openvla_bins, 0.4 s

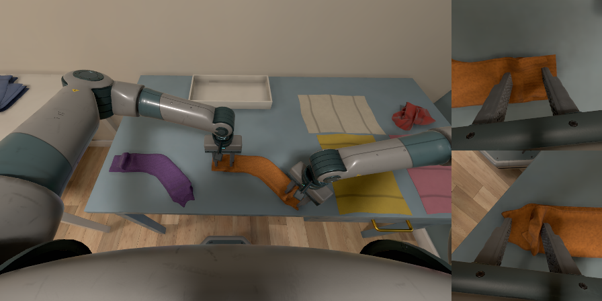R 257 175 685, -1 53 85, -56 -70 43, 51. L -9 52 761, 0 53 85, -100 -1 1, 50. Base. Head 0 58. Camera 1511, 0 -53 -85

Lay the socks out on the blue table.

128 124 122 128 128 128 100 128 124 122 128 128 128 100 128 128 128 128 128
